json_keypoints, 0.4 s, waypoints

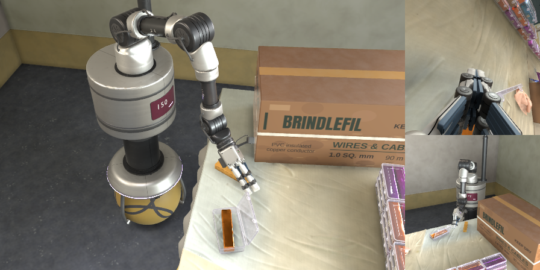R 647 -141 105, 78 -25 -58, 22 -75 62, 0. Camera 1071 -1025 1247, -42 60 -68, 82 57 -1
{"arm": {"points": [554.1, -111.3, 174.4, 645.1, -133.8, 98.9, 649.5, -148.8, 111.3]}}

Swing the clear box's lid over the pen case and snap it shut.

{"arm": {"points": [541.4, -163.5, 197.9, 628.2, -194.0, 120.2, 628.8, -211.3, 130.2]}}
